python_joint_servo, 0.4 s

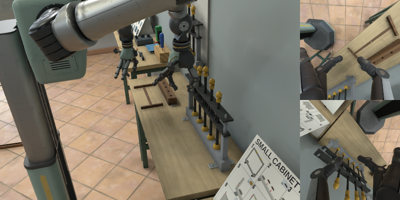R joints 112 26 -111 117 -70 12 38, 447 -91 1143, 0 1 -100, -79 61 1, 38, tips 0 -28 145, 23 102 129, 0 27 147, -23 101 131. L joints 104 93 -127 121 -70 -12 -19, 319 465 999, 0 0 -100, 71 71 0, 37, tips 0 28 145, 23 -103 129, 0 -26 147, -23 -102 129. Torso joints 910. Base. Camera 178 -1009 1618, 14 87 -48, 98 -20 -8
right.servo_j([1.957, 0.448, -1.945, 2.047, -1.228, 0.218, 0.662])
right.gripper.move(0.038)
right.move_thumb(0.000, -0.028, 0.145)
right.move_index(0.023, 0.102, 0.129)
right.move_middle(0.000, 0.027, 0.147)
right.move_ring(-0.023, 0.101, 0.131)
left.servo_j([1.818, 1.629, -2.218, 2.110, -1.222, -0.217, -0.339])
left.gripper.move(0.037)
left.move_thumb(0.000, 0.028, 0.145)
left.move_index(0.023, -0.103, 0.129)
left.move_middle(0.000, -0.026, 0.147)
left.move_ring(-0.023, -0.102, 0.129)
torso.move(0.910)
base.move(0.000, 0.000, 0.000)

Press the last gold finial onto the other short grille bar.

finish()
